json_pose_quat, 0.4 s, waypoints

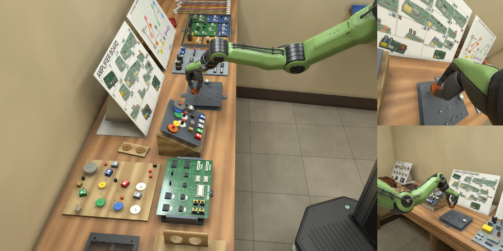R 585 -504 84, 0 0 -100, 48 -88 0, 6, tips 14 32 125, 15 61 126, 7 45 64, -10 43 57. Base. Camera 945 643 894, -21 -74 -64, -96 30 -2
{"arm": {"position": [0.585, -0.504, 0.084], "rotation": [0.002, -0.969, -0.247, 0.002], "gripper": 0.006, "thumb": [0.014, 0.032, 0.125], "index": [0.015, 0.061, 0.126], "middle": [0.007, 0.045, 0.064], "ring": [-0.010, 0.043, 0.057]}, "base": [0.000, 0.000, 0.000]}

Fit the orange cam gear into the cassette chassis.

{"arm": {"position": [0.589, -0.499, 0.060], "rotation": [0.002, -0.963, -0.268, 0.002], "gripper": 0.000, "thumb": [0.015, 0.040, 0.123], "index": [0.016, 0.053, 0.124]}}
